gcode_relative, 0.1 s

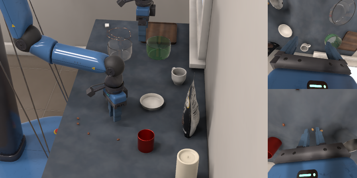R 455 -283 788, -1 0 -100, -57 82 0, 24. L 533 17 977, 0 0 -100, 0 100 0, 94. Camera 650 -1521 1882, -8 79 -61, 100 10 0

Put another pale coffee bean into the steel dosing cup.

T1 G91 G1 X-0.2 Y-0.2 Z-5.1 A0.0 B0.0 C0.0 S18.2
